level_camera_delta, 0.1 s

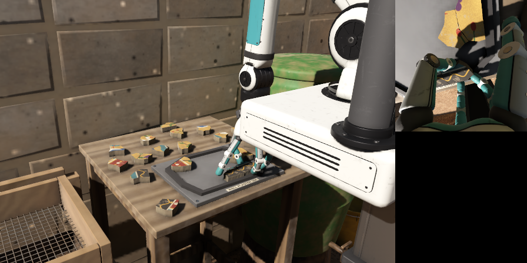R 153 451 876, 0 100 0, 77 0 -64, 43, tips 0 -30 146, 102 -33 138, 18 23 146, -17 23 146, -102 -33 138. Base. Camera 488, 0 37 93, 100 -1 0

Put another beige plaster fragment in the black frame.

R500501501500500500485t500502500i500500500m499498499r501498499l500500500
